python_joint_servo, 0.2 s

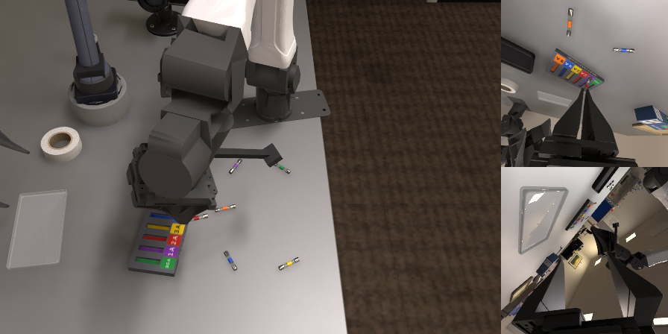R joints 19 -52 170 -8 47 22, 221 -106 950, 41 87 -25, -67 48 57, 75. L joints 30 2 114 50 68 -50, 310 120 922, 1 -43 -90, 99 12 -4, 5. Camera 712 129 1513, -62 12 -78, 19 98 1
right.servo_j([0.340, -0.910, 2.975, -0.138, 0.815, 0.382])
right.gripper.move(0.075)
left.servo_j([0.522, 0.032, 1.990, 0.879, 1.195, -0.876])
left.gripper.move(0.005)

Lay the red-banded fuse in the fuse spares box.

left.servo_j([0.571, 0.115, 1.916, 0.967, 1.145, -1.113])
left.gripper.move(0.004)
